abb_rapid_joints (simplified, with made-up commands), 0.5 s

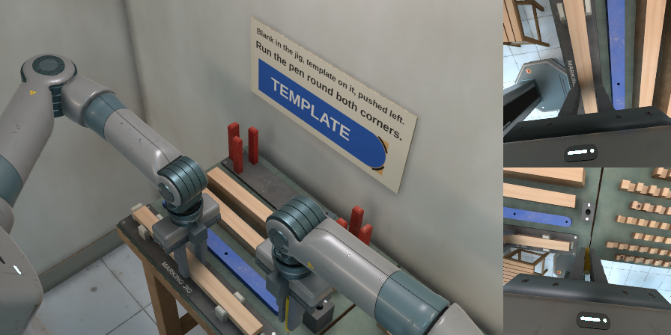R joints 95 26 -88 120 -84 92 -86, 482 -59 936, 0 0 -100, 0 -100 0, 12. L joints 93 46 -102 130 84 -81 -6, 459 203 838, 0 1 -100, 100 -1 0, 33. Torso joints 632. Base. Camera 86 -416 1861, 46 52 -72, 75 -66 -1
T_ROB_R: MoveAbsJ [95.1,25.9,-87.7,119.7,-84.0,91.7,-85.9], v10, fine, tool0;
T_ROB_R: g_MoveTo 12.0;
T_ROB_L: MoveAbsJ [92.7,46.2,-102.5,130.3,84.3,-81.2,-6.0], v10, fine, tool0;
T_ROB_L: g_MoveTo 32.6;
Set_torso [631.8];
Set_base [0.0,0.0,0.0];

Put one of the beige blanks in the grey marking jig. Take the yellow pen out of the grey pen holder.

T_ROB_R: g_MoveTo 0.3;
T_ROB_L: MoveAbsJ [91.4,46.4,-103.1,130.0,82.7,-80.6,-6.1], v30, fine, tool0;
T_ROB_L: g_MoveTo 22.2;
